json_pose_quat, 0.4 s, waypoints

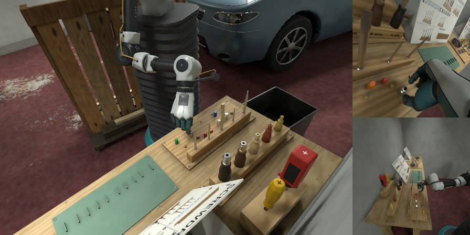R 382 -466 48, 3 1 -100, 30 -95 0, 15, tips 15 25 124, 15 67 126, 7 43 74, -10 41 66, -21 39 59. Base. Camera 654 -923 598, -43 60 -68, 85 51 -9
{"arm": {"position": [0.382, -0.466, 0.048], "rotation": [0.003, -0.988, -0.154, -0.018], "gripper": 0.015, "thumb": [0.015, 0.025, 0.124], "index": [0.015, 0.067, 0.126], "middle": [0.007, 0.043, 0.074], "ring": [-0.010, 0.041, 0.066], "little": [-0.021, 0.039, 0.059]}, "base": [0.000, 0.000, 0.000]}

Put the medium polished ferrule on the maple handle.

{"arm": {"position": [0.385, -0.465, 0.024], "rotation": [0.003, -0.989, -0.150, -0.018], "gripper": 0.003, "thumb": [0.015, 0.032, 0.125], "index": [0.016, 0.055, 0.126], "middle": [0.006, 0.043, 0.073], "ring": [-0.010, 0.040, 0.065]}}
